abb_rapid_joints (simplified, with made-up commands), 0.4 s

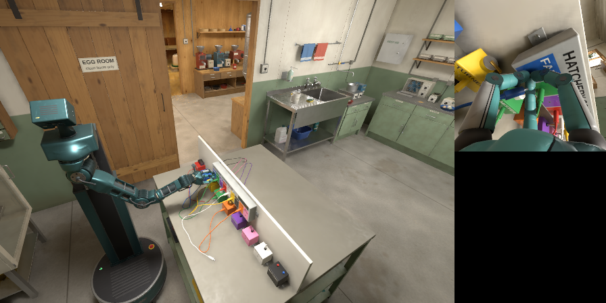R joints -75 36 81 46 -78 28, 144 677 1021, 0 97 -25, 87 12 48, 0, tips 0 -10 148, 8 5 148, 0 0 147. Torso joints 644. Base. Camera 1107 208 1943, -71 42 -56, 49 87 3
MoveAbsJ [-74.9,36.5,80.7,46.4,-78.0,27.8], v10, fine, tool0;
g_MoveTo 0.0;
Set_thumb [0.0,-9.6,148.3];
Set_index [8.0,4.6,147.8];
Set_middle [-0.5,0.3,147.4];
Set_torso [644.2];
Set_base [0.0,0.0,0.0];

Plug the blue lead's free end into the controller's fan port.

MoveAbsJ [-75.1,37.0,79.5,46.4,-77.5,27.4], v20, fine, tool0;
Set_thumb [0.0,-13.6,152.4];
Set_index [11.0,6.6,152.8];
Set_middle [-3.5,2.3,152.4];
